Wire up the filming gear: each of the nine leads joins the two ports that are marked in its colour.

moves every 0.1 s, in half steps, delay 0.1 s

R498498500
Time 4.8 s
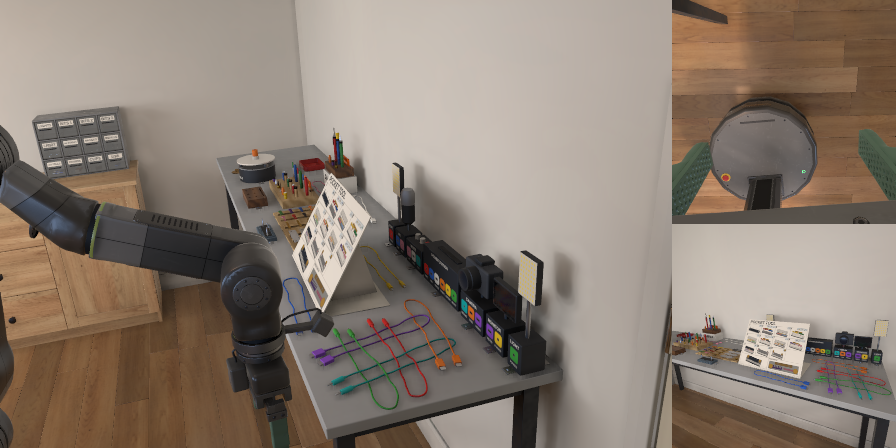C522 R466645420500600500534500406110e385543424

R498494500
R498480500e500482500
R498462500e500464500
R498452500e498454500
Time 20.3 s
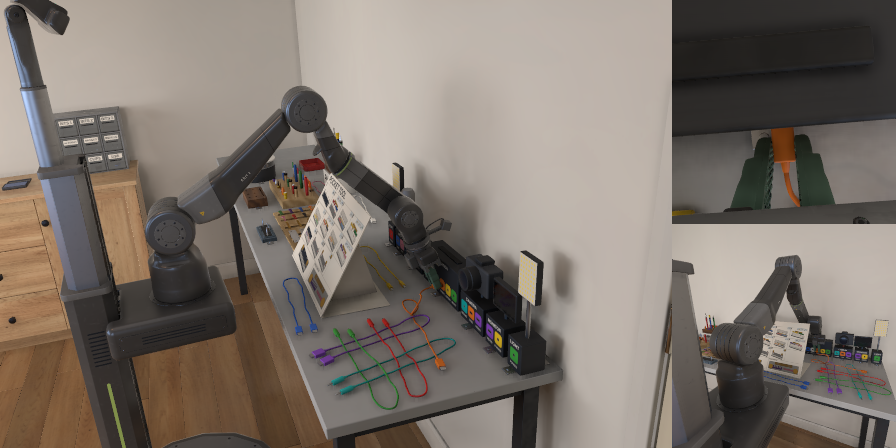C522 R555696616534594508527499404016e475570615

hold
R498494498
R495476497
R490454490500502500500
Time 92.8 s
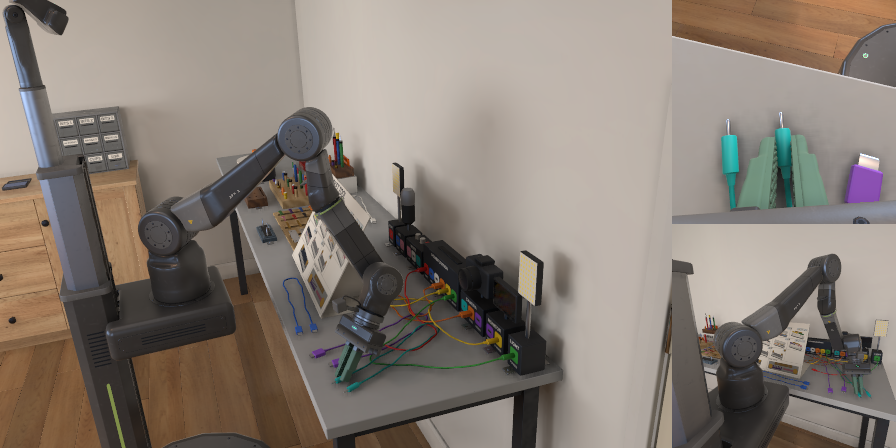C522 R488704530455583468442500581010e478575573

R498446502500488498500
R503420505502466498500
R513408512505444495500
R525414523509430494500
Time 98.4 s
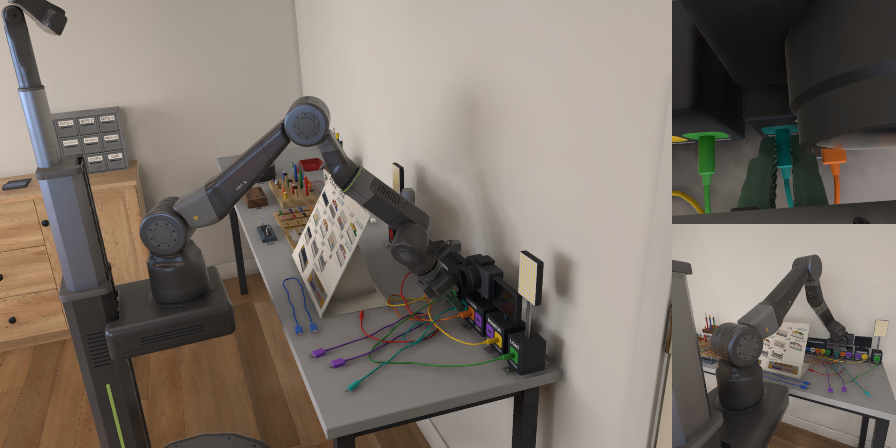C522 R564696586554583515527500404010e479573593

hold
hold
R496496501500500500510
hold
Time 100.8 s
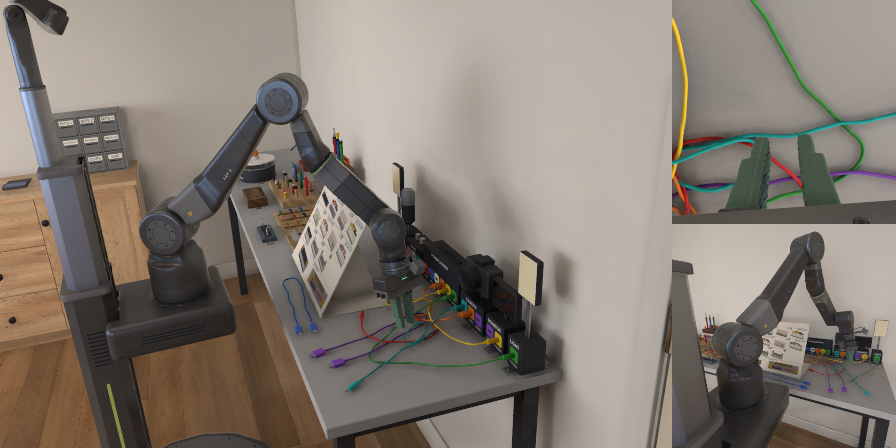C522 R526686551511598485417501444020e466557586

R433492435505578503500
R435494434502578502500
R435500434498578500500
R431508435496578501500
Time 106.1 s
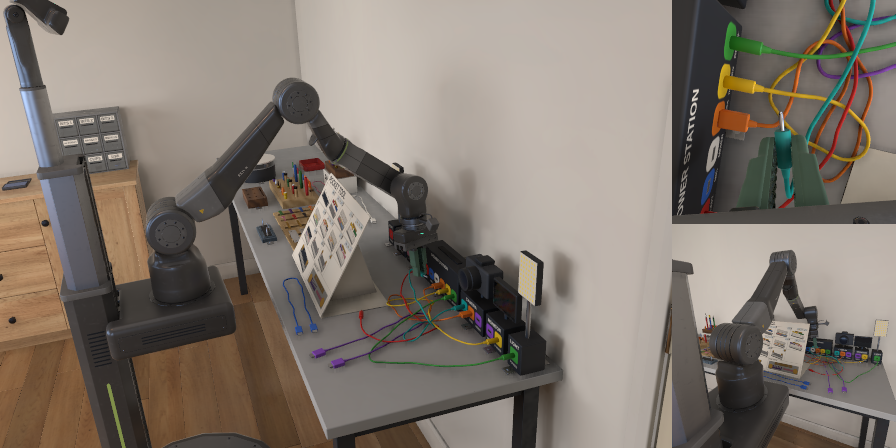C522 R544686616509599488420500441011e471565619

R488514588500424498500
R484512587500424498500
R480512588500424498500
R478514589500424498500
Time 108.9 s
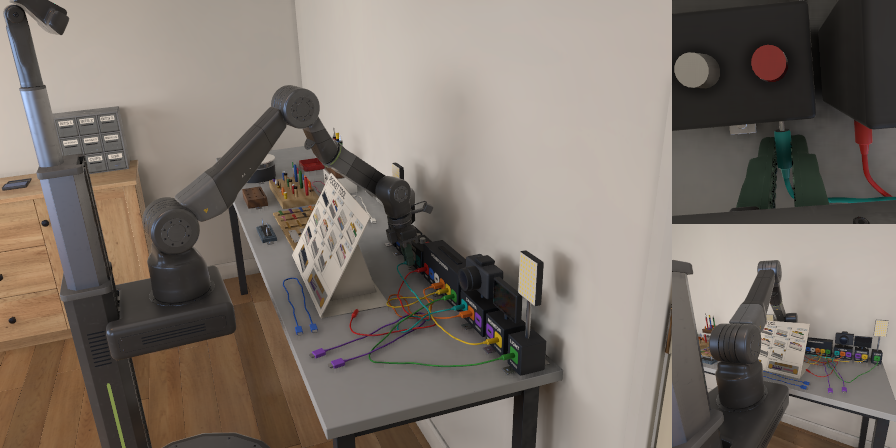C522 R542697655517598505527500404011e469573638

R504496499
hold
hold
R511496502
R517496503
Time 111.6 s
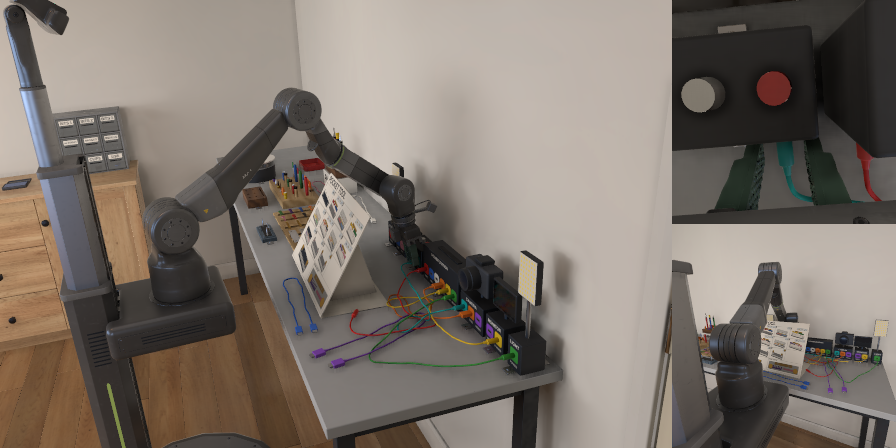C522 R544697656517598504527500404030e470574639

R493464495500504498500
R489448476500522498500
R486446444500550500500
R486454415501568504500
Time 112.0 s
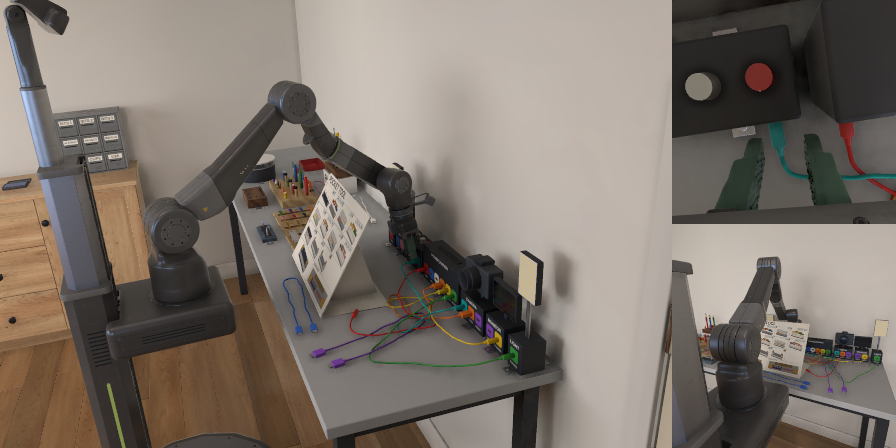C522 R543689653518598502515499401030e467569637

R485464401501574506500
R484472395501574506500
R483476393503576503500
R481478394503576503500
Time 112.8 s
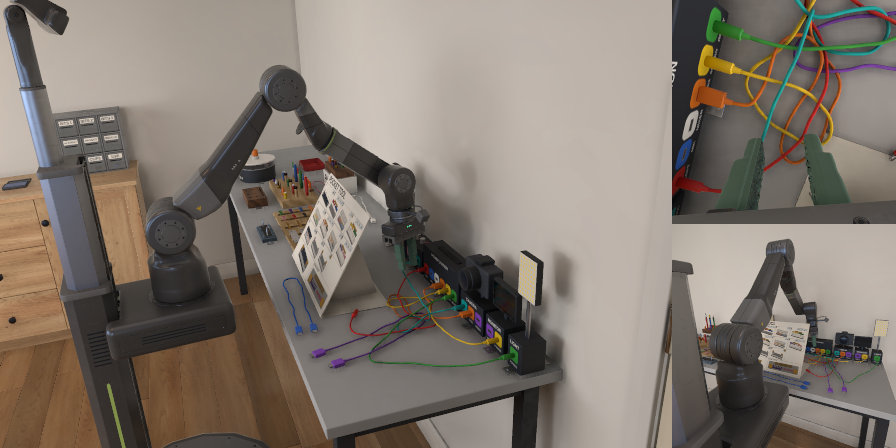C522 R535678609507599490417500444030e464557616

R467490401498576498500
R459490402494576499500
R453490404492576500500
R447492407488576501500
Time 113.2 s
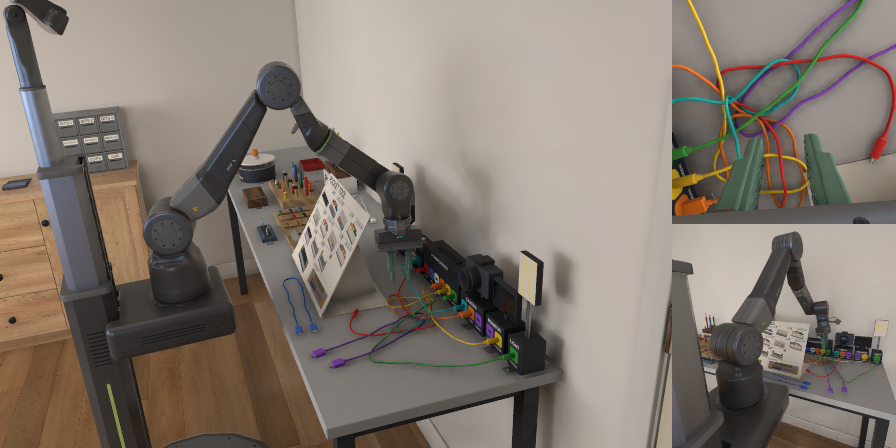C522 R527676588501599486400500498030e462553606

R440494411486574503500
R429496415485572505500
R418498421483570508500
R406502432482568512500
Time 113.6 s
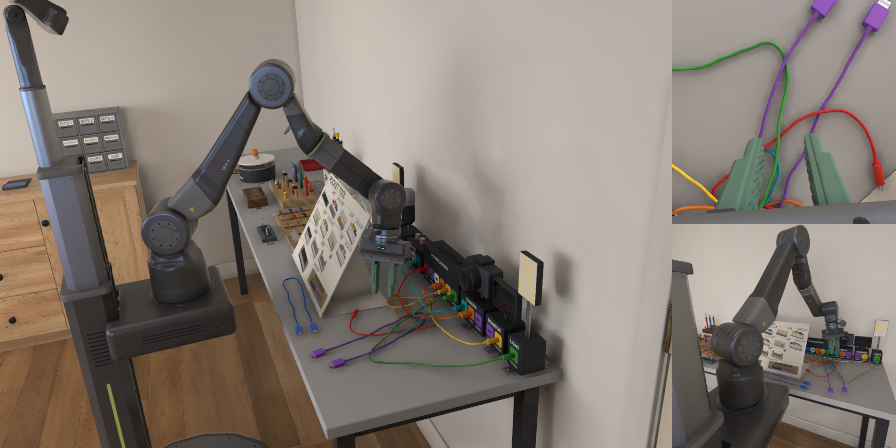C522 R514675568488597479414500550030e460551598

R396506444483566516500
R387518459485556515500
R382532474489542515500
R396546490492526512500
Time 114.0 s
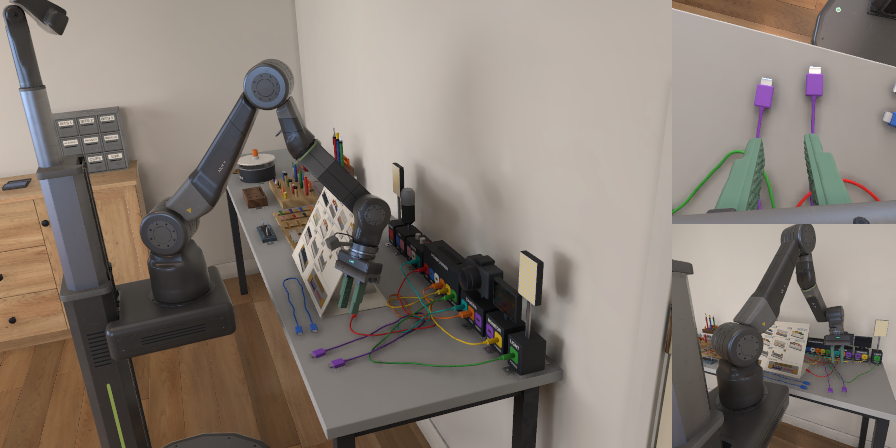C522 R491678557468592478444501583030e459550591

R424558500496510509500
R452558504497502505500
R477548505498500502500
R491530504
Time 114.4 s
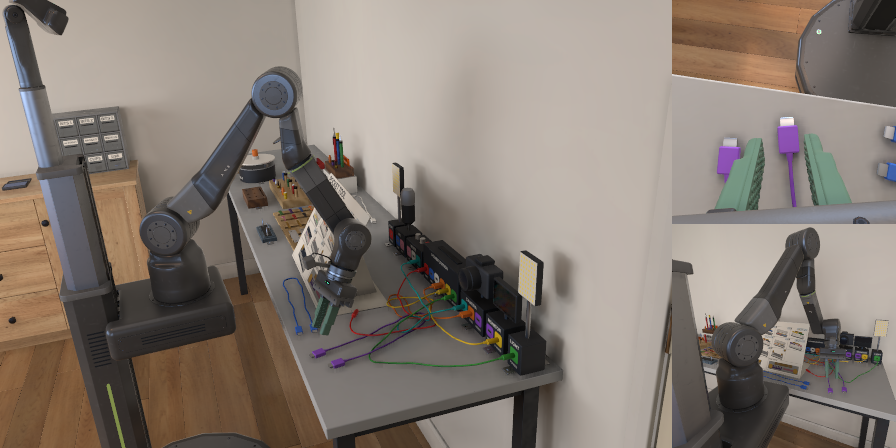C522 R477690557461589478451500587030e463554589

R496512501
hold
R498498500
hold
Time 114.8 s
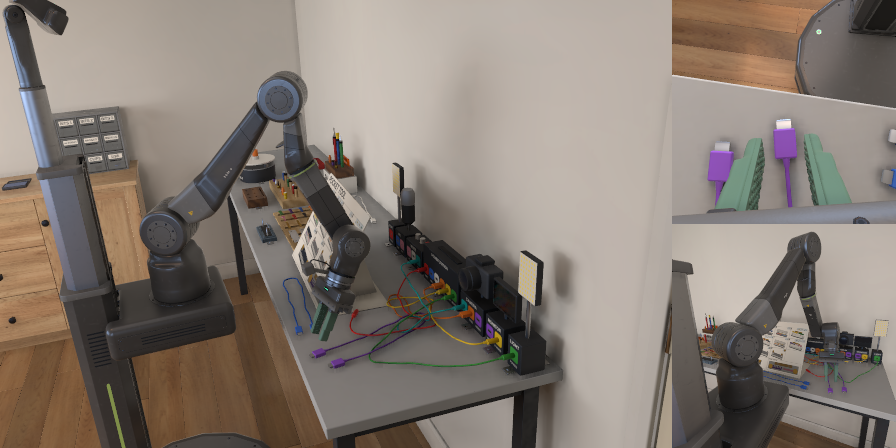C522 R476693557461589478451500587030e466557589

hold
hold
R498498502
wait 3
R494516499501502496500
R492534500503504493500
R494542499503502495500
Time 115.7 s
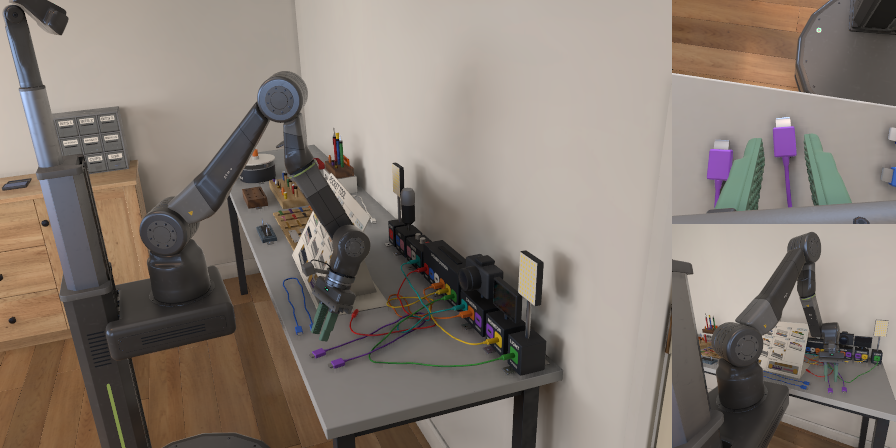C522 R476694557462590478451500587030e467558589

R498540500
R498532500
R498520500
hold
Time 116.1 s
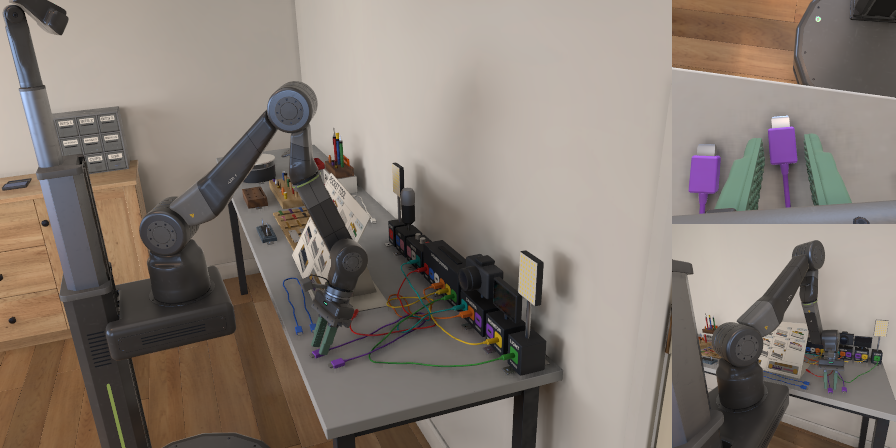C522 R476703557463591480452500588030e472563587

R498500502
hold
hold
R498498500500500500470
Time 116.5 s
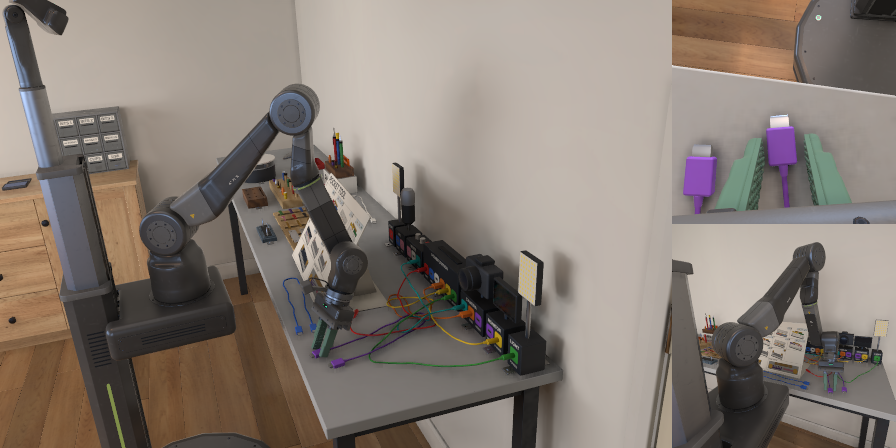C522 R476704557463591480452500588030e472564587

hold
hold
hold
hold
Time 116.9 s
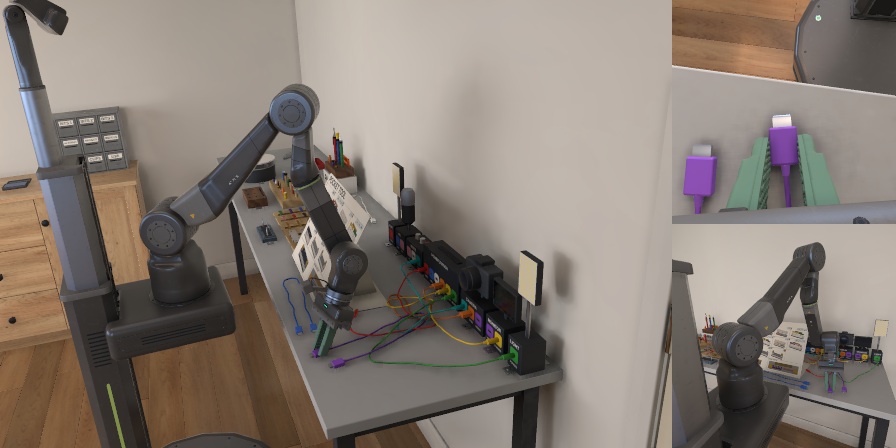C522 R476704557463591480452500588020e472564587

hold
R498474500500496500500
R502444498500488498500
R509414496502466498500
R523400493502446498500
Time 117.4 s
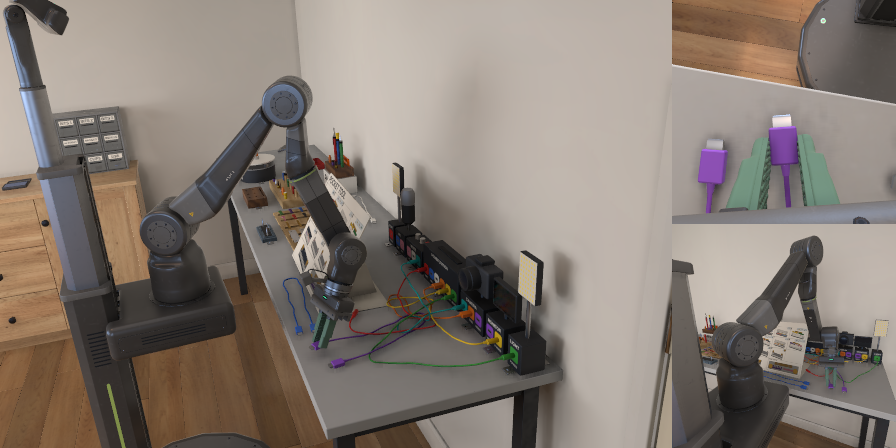C522 R476696557466591478446500584020e468560588

R543408491503430495500
R561428487505422495500
R575450486505418497500
R585468486505418497500
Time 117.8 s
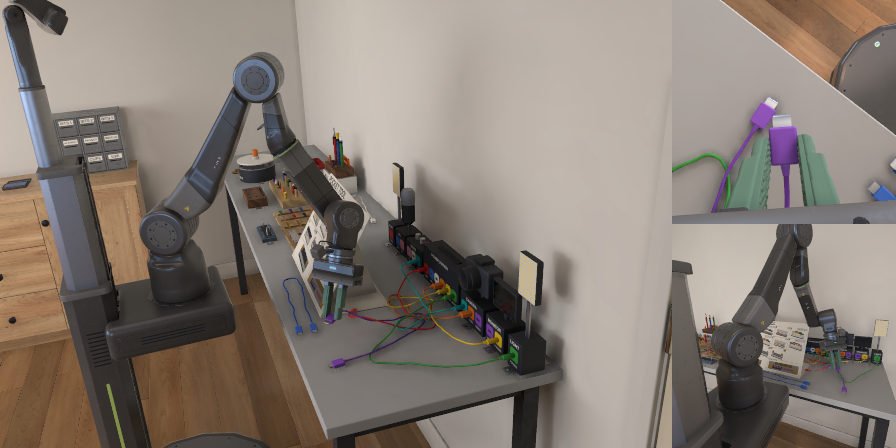C522 R487678554484593467411500545020e454546591

R589484487506418499500
R590494489504418499500
R588502491502418500500
R586508492500418498500
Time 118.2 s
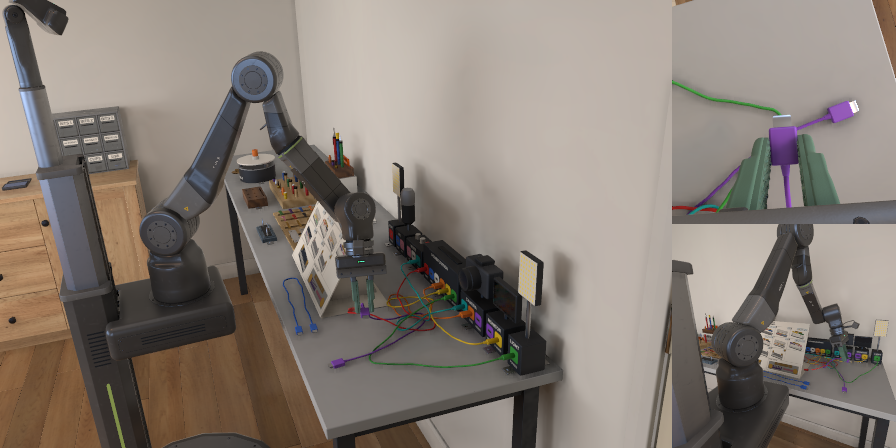C522 R507676552505594467401500485020e453546590

R586512492500420498500
R585512494498422498500
R579516497495424497500
R575518498495428495500
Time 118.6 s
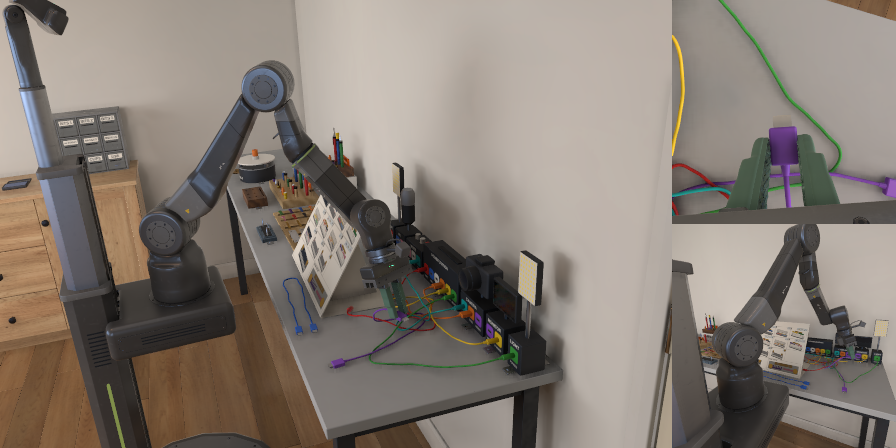C522 R525679550523594474426500432020e459550587

R571518499496434493500
R567516500496438493500
R564518501496440493500
R562520503498442492500
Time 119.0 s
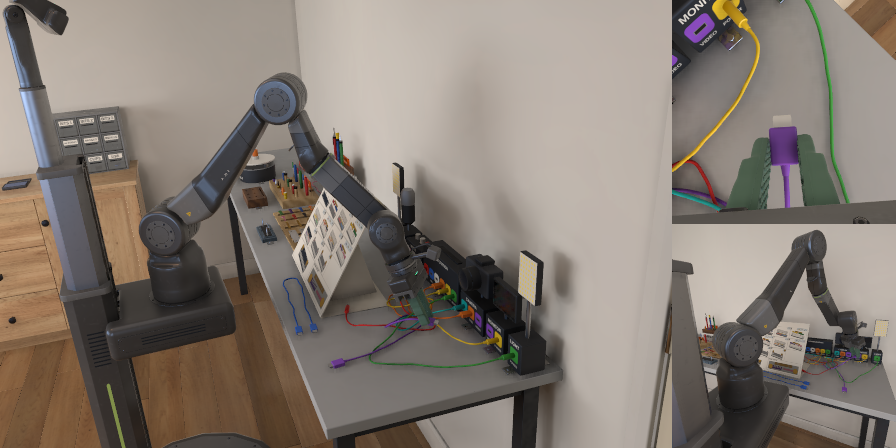C522 R541683549538592487466500406020e465557583

R560524505499442494500
R559524506499442494500
R553526507501446494500
R541528510501452494500
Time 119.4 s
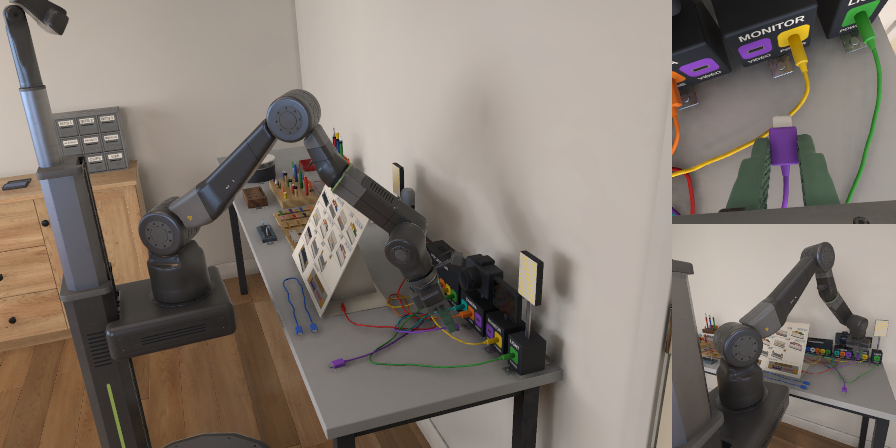C522 R555689550544590503508500400020e472566578

R526530507499470496500
R513528505500486498500
R505518503
hold
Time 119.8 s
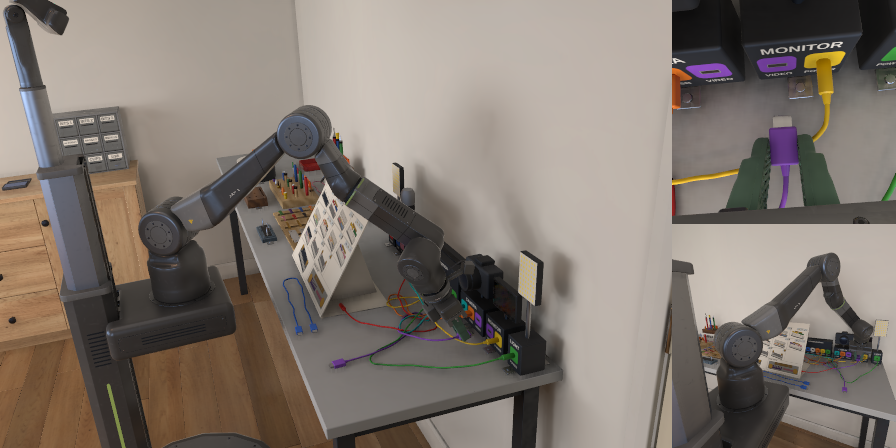C522 R560695551544589512527500404020e477574574

hold
hold
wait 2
R513498505498500500500
R526498509497500503500
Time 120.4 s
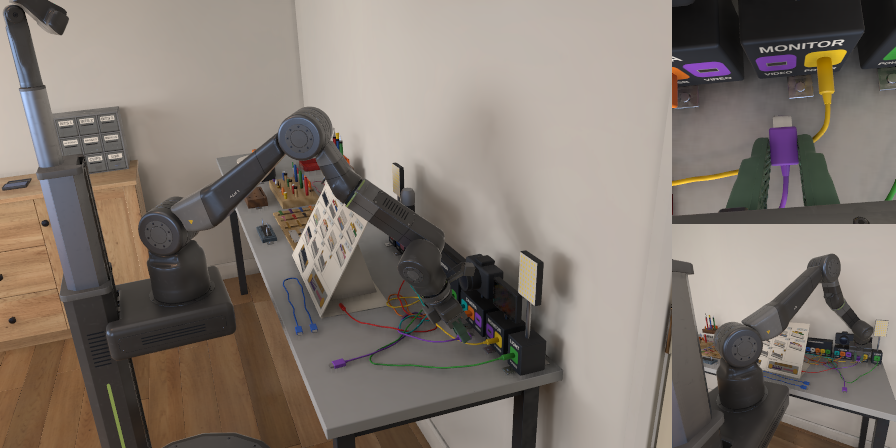C522 R561696551544589512527500404020e478575574

R533498511
R531498512
R524498509500500498500
R518498506
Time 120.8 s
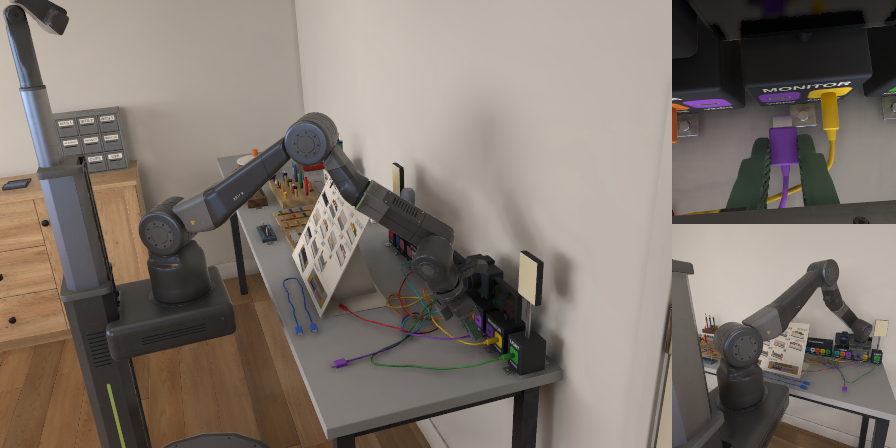C522 R568696553543590511527499404020e480579576

R515496505
R513496505
R513498505
R513496505
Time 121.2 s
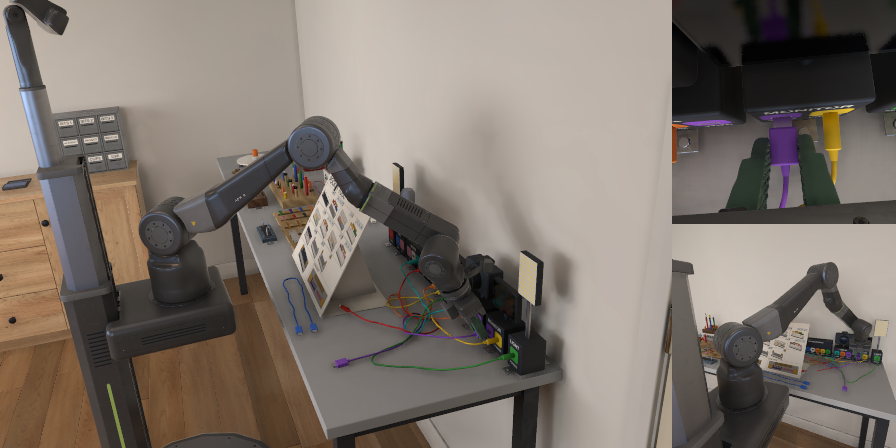C522 R571696554543590511527499404020e482581577

R511496504
hold
hold
hold
R513496503
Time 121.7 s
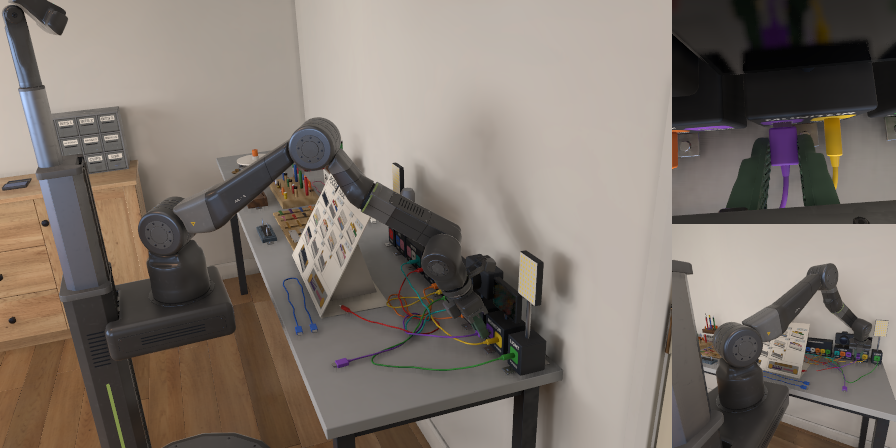C522 R572696555542590511527499404020e483582577

R520496506
R524496507
R524496507
R526496507
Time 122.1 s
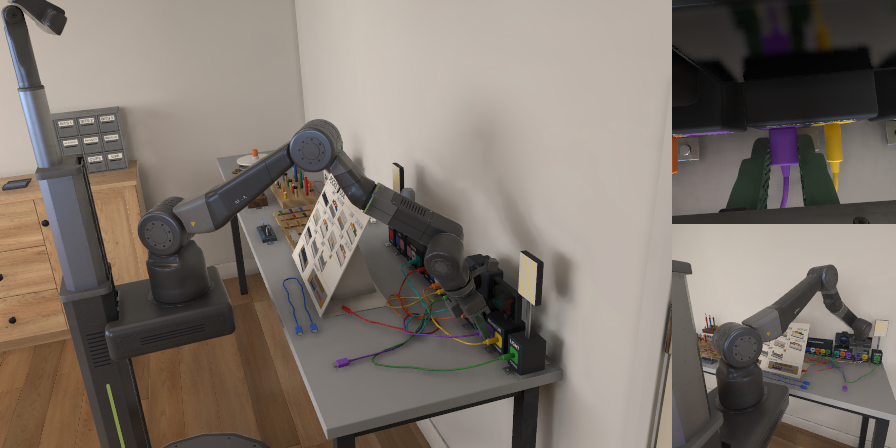C522 R573696555541591511527499404020e483583578

hold
hold
R511496502
R498496500
R494494499
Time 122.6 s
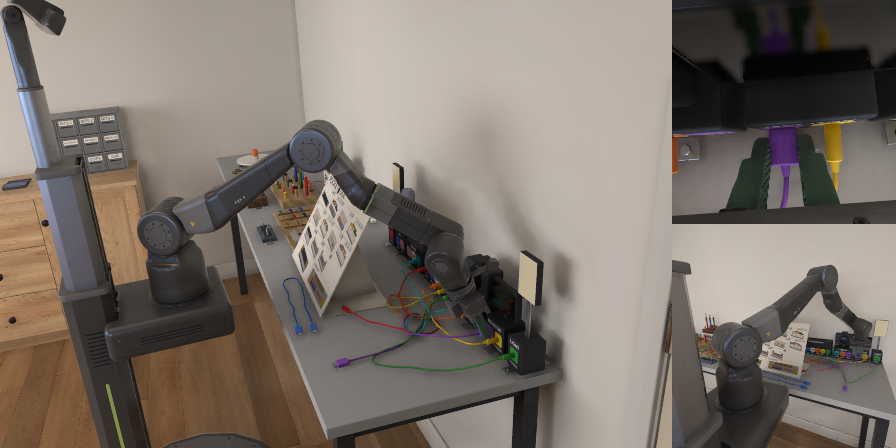C522 R573696555541591511527499404020e483583578

hold
hold
R497494503500500498510
hold
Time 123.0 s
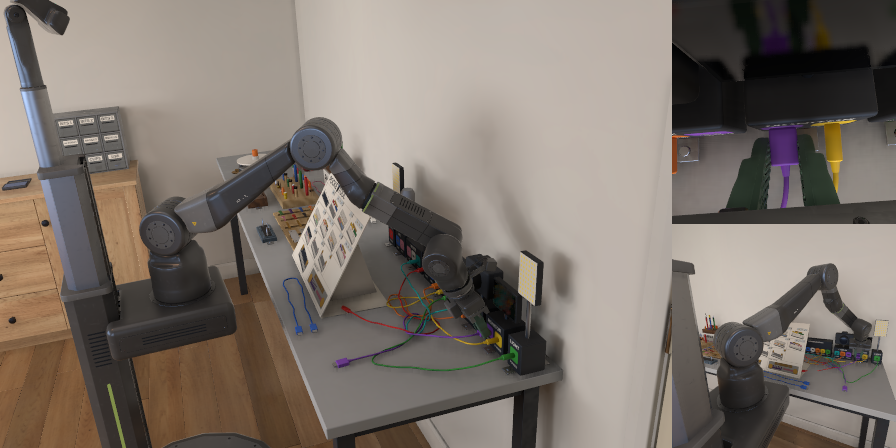C522 R573696555543590511527499404020e483582578

hold
R496494501
R496494499
R494474499
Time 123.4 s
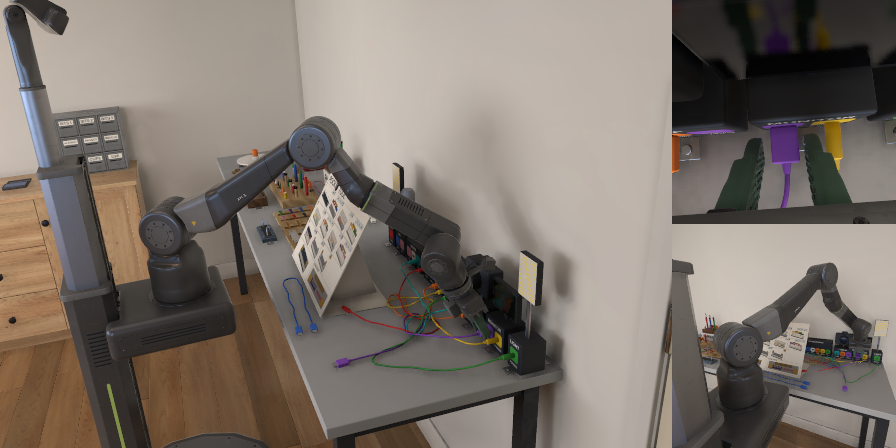C522 R572695555543589510527498404030e482581578

R487450499500506500500
R472442492500530500500
R459450488502554502500
R450460486502562502500
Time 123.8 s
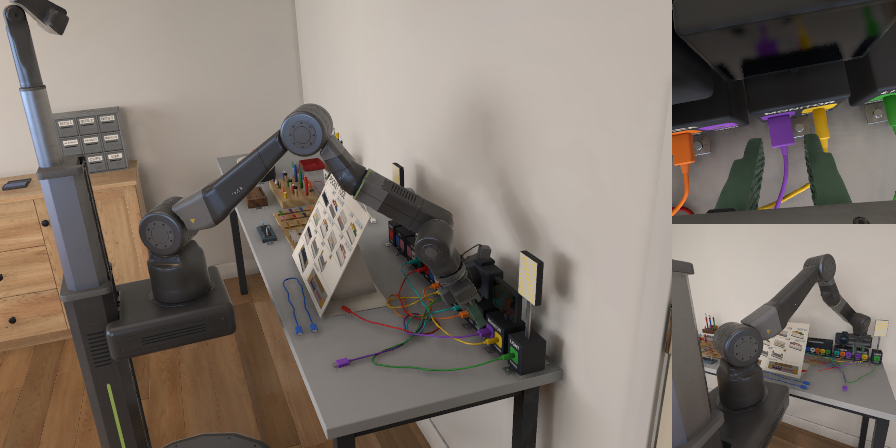C522 R568686553544590504512499401030e478574579

R446472487500562502500
R444482487500560502500
R445486489500560502500
R442488488500562500500
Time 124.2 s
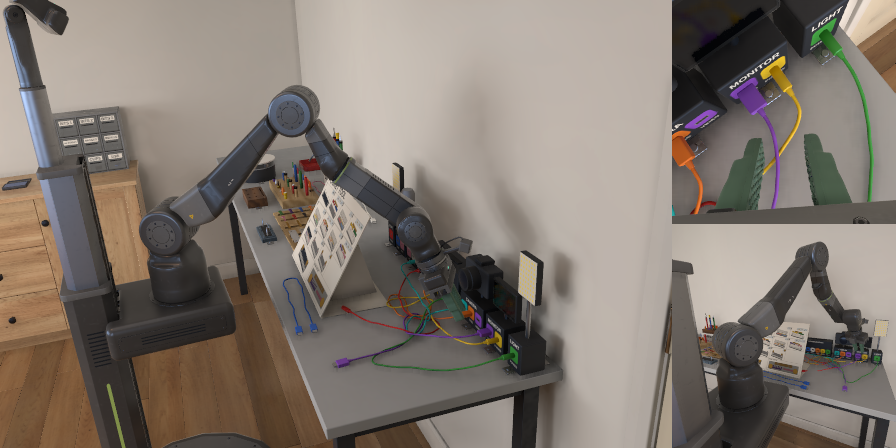C522 R557681550541590486467500406030e472564584

R440490488500562500500
R436492489500566500500
R432494488500570500500
R428496489500574498500
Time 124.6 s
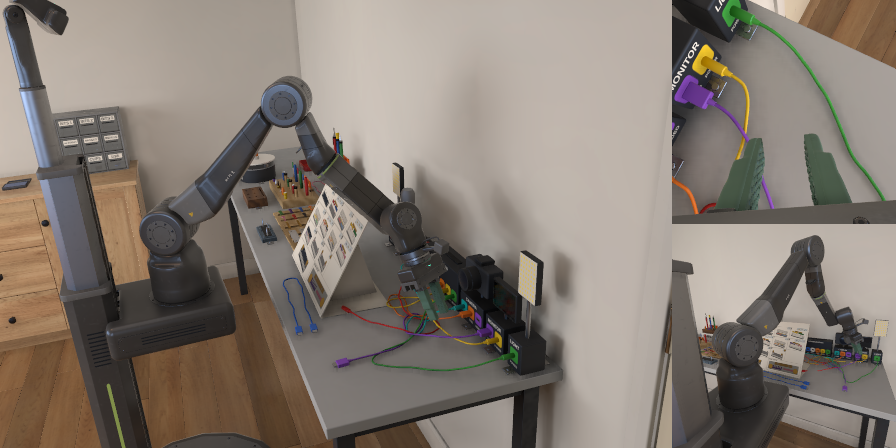C522 R544679548529590469428499431030e468560587

R426498489500578498500
R422502490498582498500
R419504493496584499500
R415508494494584499500
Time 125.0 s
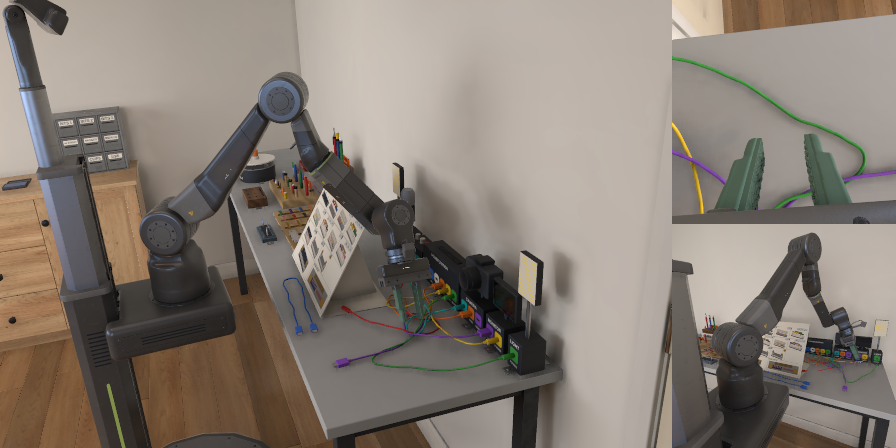C522 R528679545508590456402500483030e467558589

R415510496494586501500
R416514498492586502500
R416518500493586504500
R414524500493586506500
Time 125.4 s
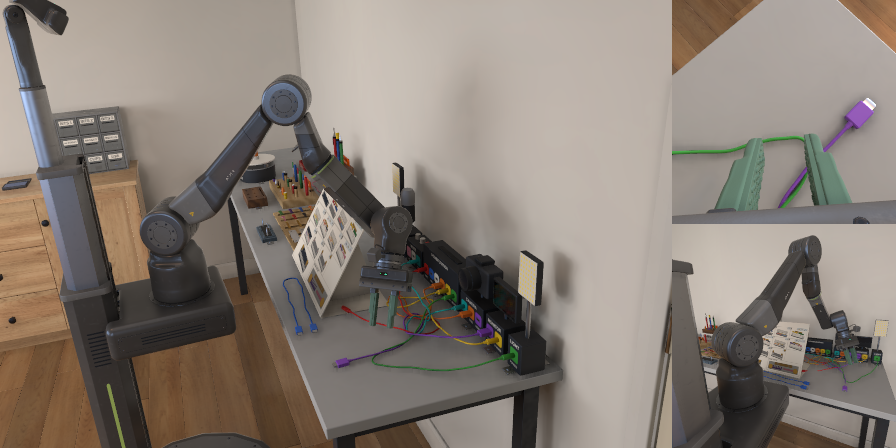C522 R510682545479587456410500544030e468559589

R417528503493584506500
R431532504495574507500
R446532507497562507500
R466528505497544505500
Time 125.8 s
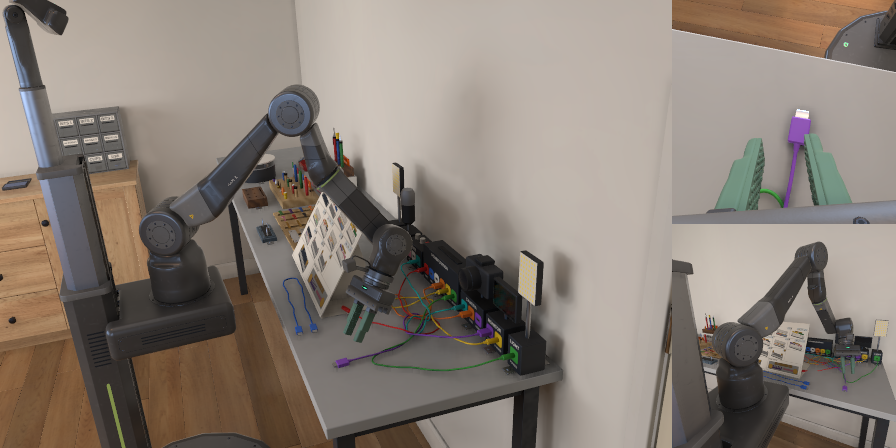C522 R494689545453584473450500587030e472564585

R483522506498528502500
R493512504500514500500
hold
hold
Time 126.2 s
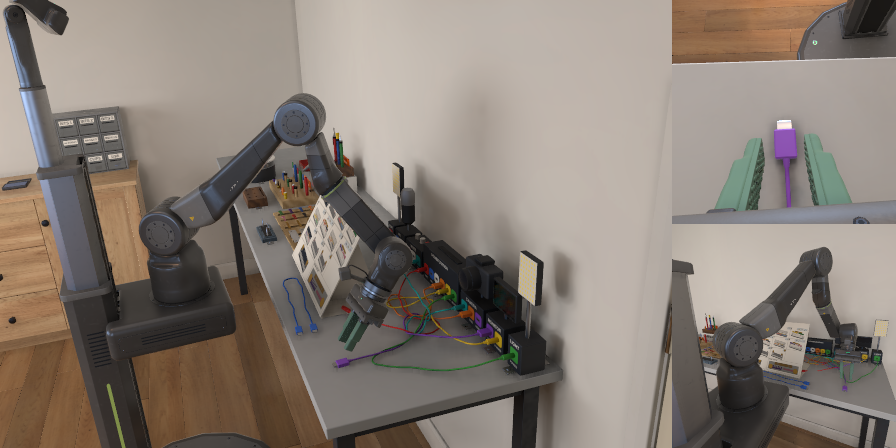C522 R491693546448583481467500594030e475569581

R492514500502502491500
R485532499503506485500
R487540499
R496540501501502496500
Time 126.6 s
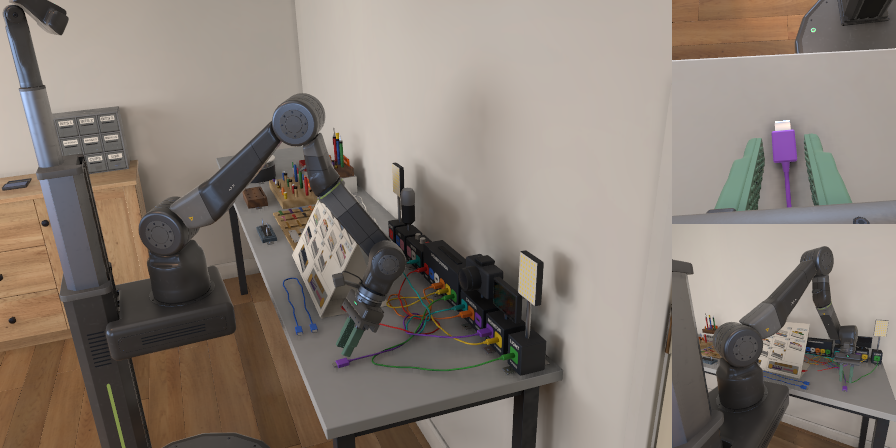C522 R490697545452586484469501595030e475569580

R500530502
R498518500
R498508500
hold
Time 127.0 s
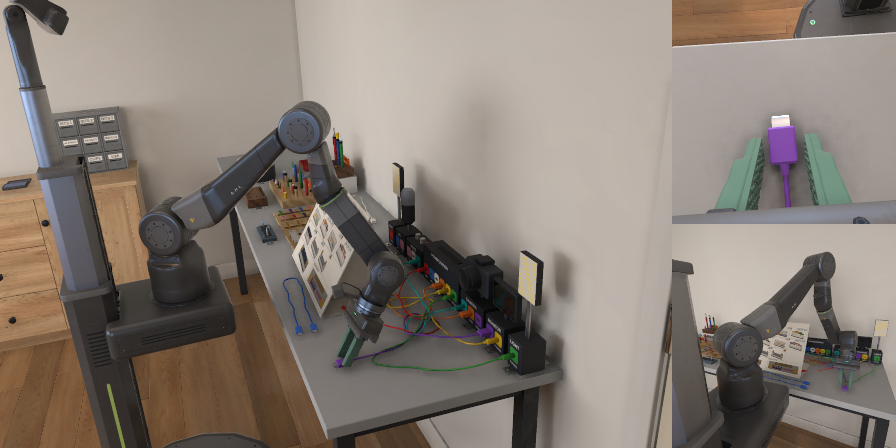C522 R490703545453587484470501595030e477573579

hold
hold
R498498500500500500470
hold
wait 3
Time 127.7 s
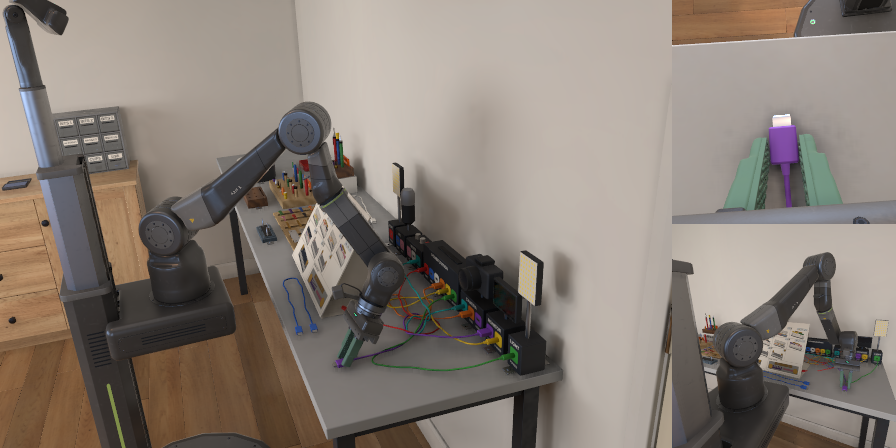C522 R490704545453587484470501595020e478573579

hold
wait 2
R498474500500494500500
R500446500500484498500
R508422498501460496500
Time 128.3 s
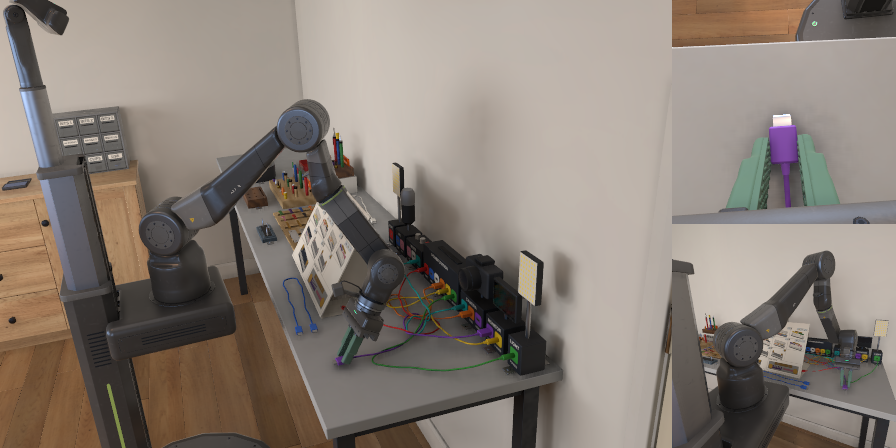C522 R490700545454587483466501594020e477572579

R518414496505436493500
R529420500508422490500
R539436502510418488500
R548454506512416489500
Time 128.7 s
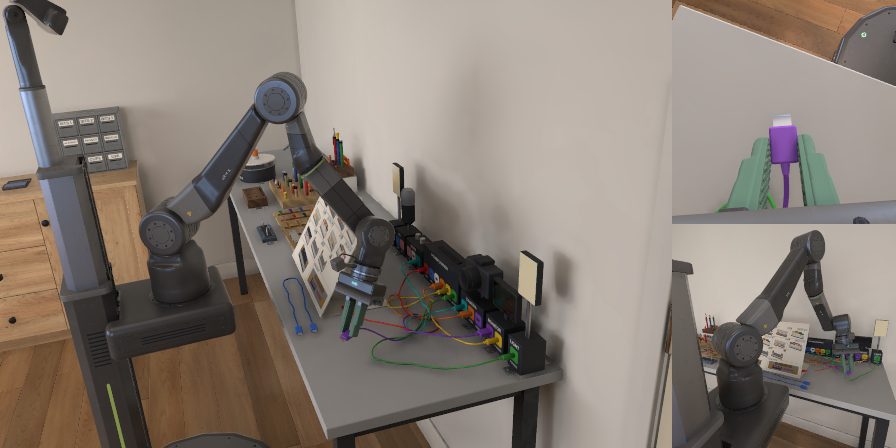C522 R495684545471590468426500568020e466557585

R553468511513416493500
R556478515513416495500
R557486517512418497500
R557492518510418500500
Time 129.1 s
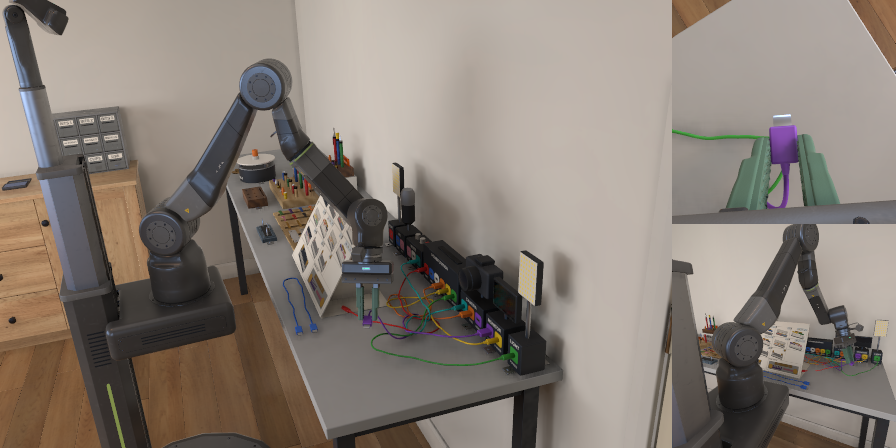C522 R507677547497594467401500512020e458549587

R559498520506418501500
R559502520502418500500
R558506520500418498500
R556510521497418497500
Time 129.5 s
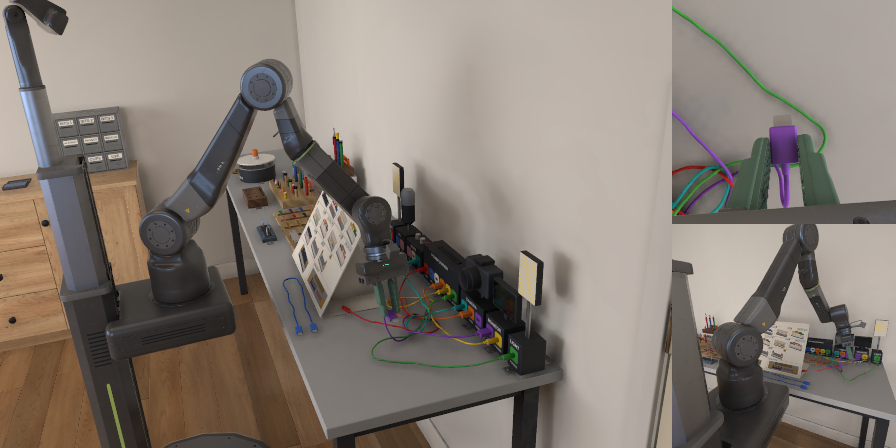C522 R520678551514596474412500453020e458550588

R558512522494420493500
R556514523492422491500
R554514523491426488500
R549514520493434487500
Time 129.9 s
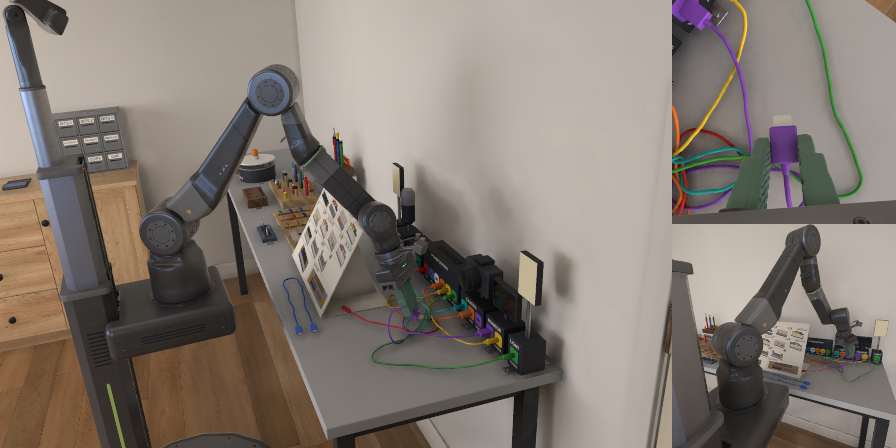C522 R533681556532593484453500412020e462553588

R547514519495440487500
R541514518497448486500
R537516519499452486500
R537516519499454486500
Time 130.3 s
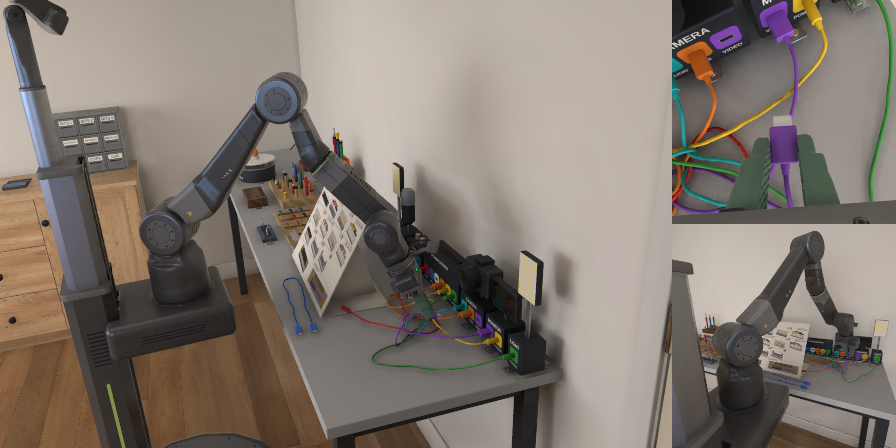C522 R543684560545589497493500400020e466557586

R539520520501456485500
R539526520503462485500
R539532518503472487500
R527532513502486491500
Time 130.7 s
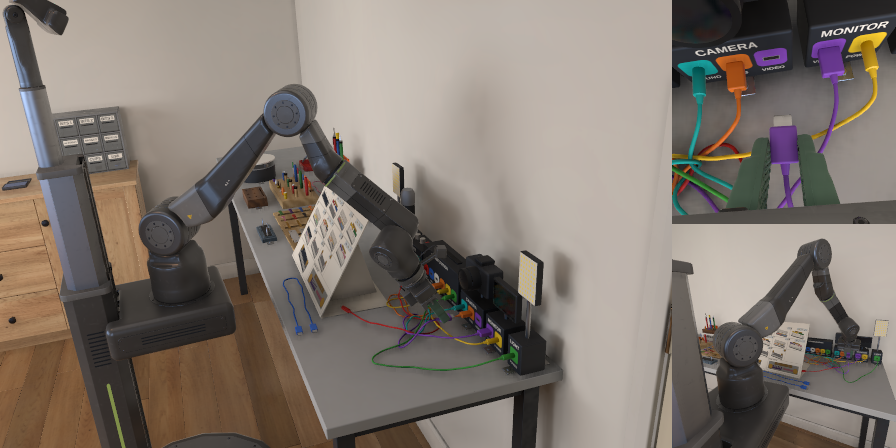C522 R552690563553584512523500403020e470563580

R516530507
R505516503
hold
hold
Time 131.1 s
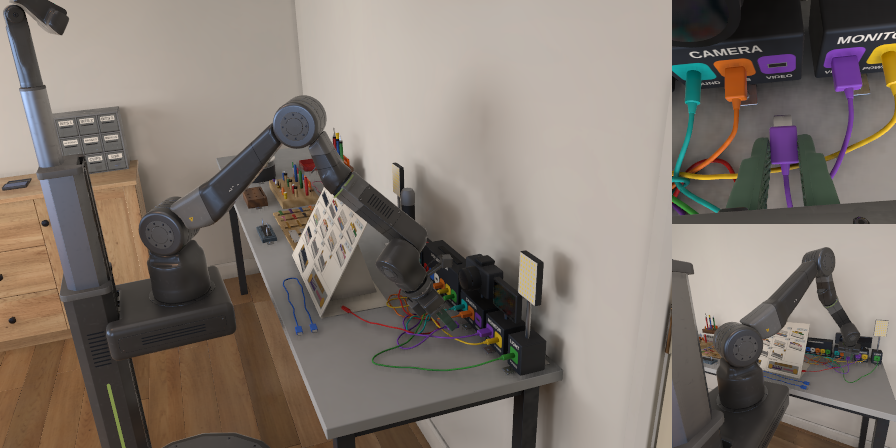C522 R556695565554583515526500404020e475569578

hold
R513498505497500503500
R529500510495498505500
R535500513
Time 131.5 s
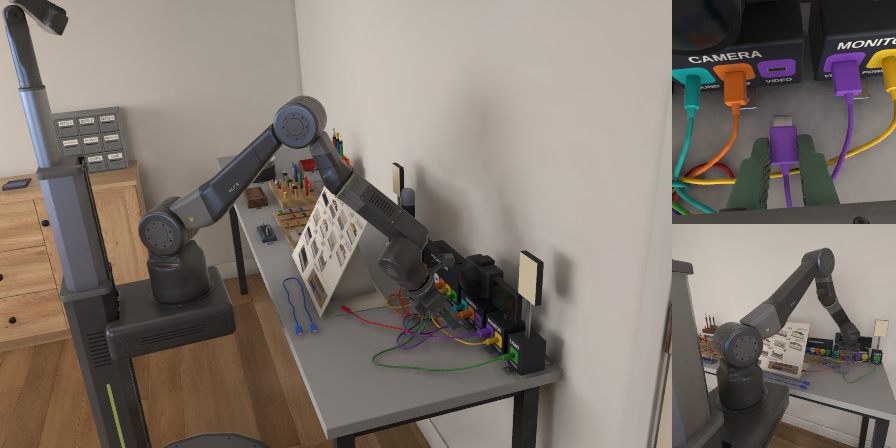C522 R558695565553583514527499404020e475570579

R533498509
R526496509
R520496508
R516498507
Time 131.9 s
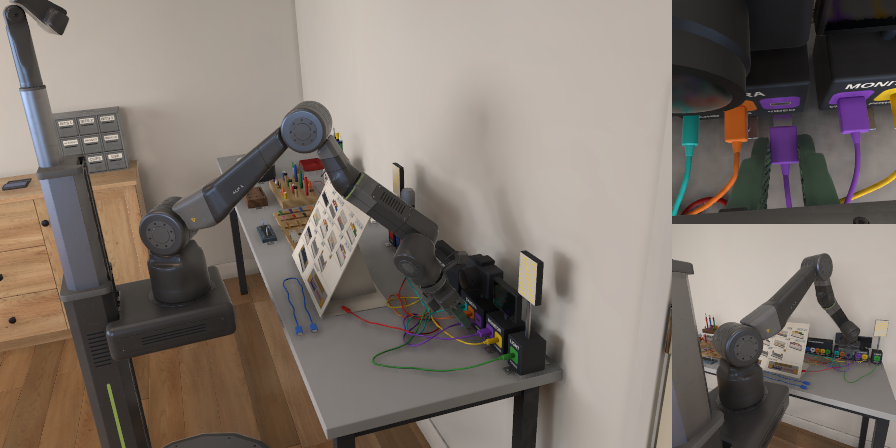C522 R565695567552584514527499404020e478573582

R513498505
R513498505
R511498506
R511498504
